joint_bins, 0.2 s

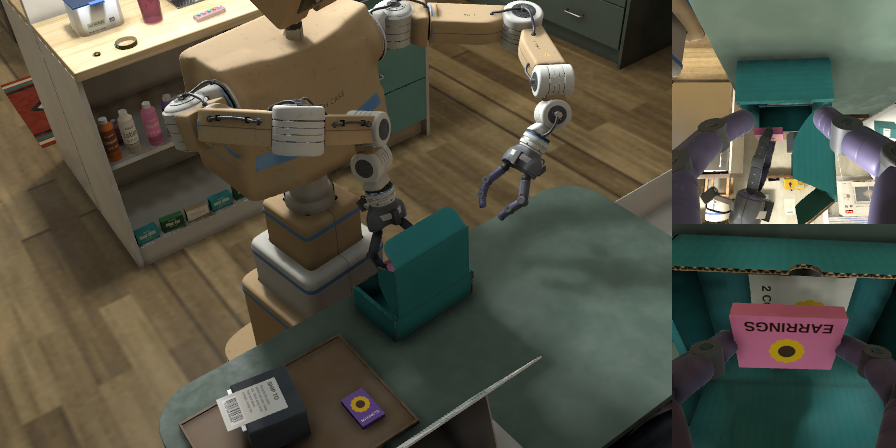R joints 110 -7 -114 106 -68 -7 116, 373 -52 99, 30 -3 -95, 8 100 0, 63, tips 0 -38 146, 0 42 146. L joints 88 50 -96 89 -51 33 -47, 423 193 130, -5 -72 -70, 100 -7 0, 39, tips 0 28 146, 0 -28 147. Torso joints 412. Base. Camera 1242 -856 1196, -62 46 -64, 66 75 -9

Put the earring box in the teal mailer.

114 122 118 97 138 126 105 97 128 128 128 128 128 128 128 128 128 128 128 128 128 80 128 128 128 128 128 128 128 128 128 128
